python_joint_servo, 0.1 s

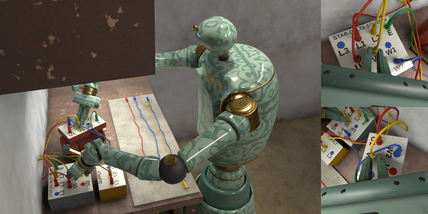R joints 83 26 -69 69 104 -68 -2, 674 -75 179, 36 56 -75, 84 -54 -1, 12. L joints 81 32 -81 71 81 -53 28, 704 167 106, 57 -31 -76, -47 -88 0, 12. Torso joints 299. Base. Camera 474 1096 1020, -11 -82 -56, -99 13 0
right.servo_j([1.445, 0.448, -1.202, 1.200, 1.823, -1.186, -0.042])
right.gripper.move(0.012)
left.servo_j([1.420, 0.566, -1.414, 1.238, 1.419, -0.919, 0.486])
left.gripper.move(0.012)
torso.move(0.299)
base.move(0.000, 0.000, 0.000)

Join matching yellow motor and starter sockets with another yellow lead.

right.servo_j([1.446, 0.446, -1.204, 1.195, 1.827, -1.193, -0.042])
right.gripper.move(0.000)
left.servo_j([1.419, 0.564, -1.414, 1.234, 1.419, -0.918, 0.484])
left.gripper.move(0.000)
